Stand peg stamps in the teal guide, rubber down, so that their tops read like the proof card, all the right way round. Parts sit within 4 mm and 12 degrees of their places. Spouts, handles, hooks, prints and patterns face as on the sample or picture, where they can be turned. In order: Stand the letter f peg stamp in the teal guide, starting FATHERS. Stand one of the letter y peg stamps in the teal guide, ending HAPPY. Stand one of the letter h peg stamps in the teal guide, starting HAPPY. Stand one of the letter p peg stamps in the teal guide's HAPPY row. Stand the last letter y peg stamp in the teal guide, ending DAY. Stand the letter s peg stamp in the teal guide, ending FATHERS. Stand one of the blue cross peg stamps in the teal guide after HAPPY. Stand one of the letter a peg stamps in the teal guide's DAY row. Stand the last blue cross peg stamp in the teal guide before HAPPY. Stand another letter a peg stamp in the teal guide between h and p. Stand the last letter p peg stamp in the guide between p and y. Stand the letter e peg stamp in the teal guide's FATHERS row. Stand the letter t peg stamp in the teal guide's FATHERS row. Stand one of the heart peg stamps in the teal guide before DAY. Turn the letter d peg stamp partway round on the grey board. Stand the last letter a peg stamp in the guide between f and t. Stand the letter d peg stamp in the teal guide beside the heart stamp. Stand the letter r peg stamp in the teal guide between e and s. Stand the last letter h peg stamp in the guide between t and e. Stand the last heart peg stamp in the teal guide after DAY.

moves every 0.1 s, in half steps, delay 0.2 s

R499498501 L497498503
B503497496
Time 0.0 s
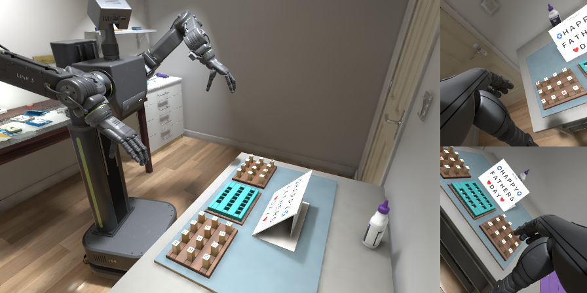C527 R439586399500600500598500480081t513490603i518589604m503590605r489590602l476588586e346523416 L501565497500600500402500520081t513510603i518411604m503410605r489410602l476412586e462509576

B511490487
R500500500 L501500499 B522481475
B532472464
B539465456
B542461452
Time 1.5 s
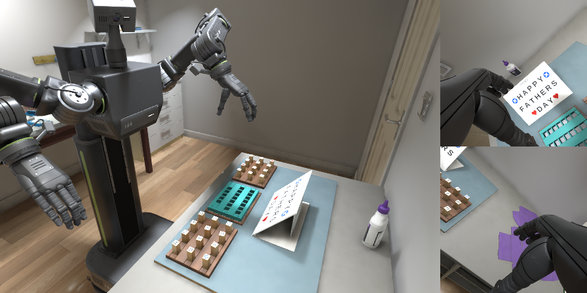C527 R425586347500600500589500454081t513490603i518589604m503590605r489590602l476588586e339522389 L511564423500600500411500546081t513510603i518411604m503410605r489410602l476412586e496508510

hold
hold
hold
hold
R499488502e502490497 L499488502e499490497
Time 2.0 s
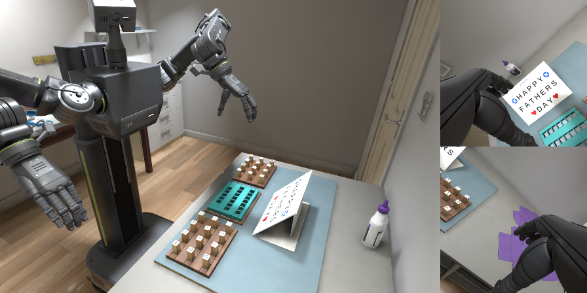C527 R425586346500600500589500454081t513490603i518589604m503590605r489590602l476588586e340523388 L512565423500600500411500546081t513510603i518411604m503410605r489410602l476412586e496509509

R500472500e502474497 L500472500e499474497
R499452502e501458498 L499452502e499458497
R498438503e500450500 L498438503e500448500
R500434504e500446500 L500434504e500444500
R500438504e501446498 L500438504e498444499
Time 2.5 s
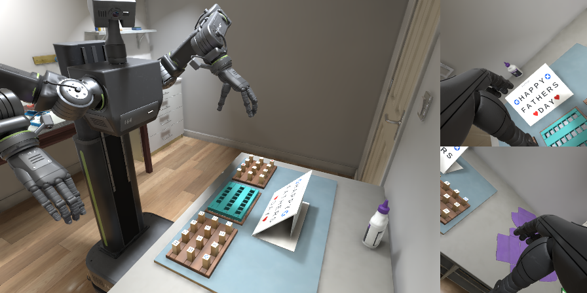C527 R425581346500600500589500454081t513490603i518589604m503590605r489590602l476588586e340519388 L512560422500600500411500546081t513510603i518411604m503410605r489410602l476412586e496505509

R499448502e502446497 L499448502e499448497
R499462502e503452495 L499464502e502454497
hold
hold
hold
